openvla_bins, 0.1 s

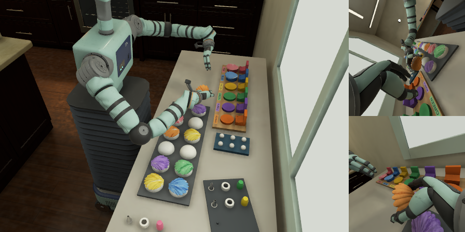R 141 -124 1403, -11 -22 97, 99 2 12, 71, tips 13 -2 104, 18 82 105, 3 82 105. L 187 -265 1484, 19 95 25, 23 -30 93, 34, tips 12 -16 105, 18 -63 106, 3 -62 105. Base. Camera 1811, -1 -75 -66

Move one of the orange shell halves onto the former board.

130 122 134 145 126 135 178 128 128 128 128 128 128 128 128 128 120 135 118 108 118 126 108 128 128 128 128 128 128 128 128 128 128 128 128
